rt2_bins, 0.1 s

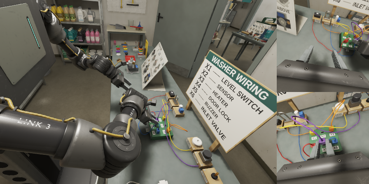R 605 4 90, 71 0 -70, 2 -100 1, 19. L 481 203 168, 71 0 -70, -1 -100 -1, 63. Base. Camera 410 -427 638, 15 77 -62, 99 -13 8

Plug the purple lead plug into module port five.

0 128 128 127 128 128 128 255 128 128 128 128 128 128 110 128 128 128
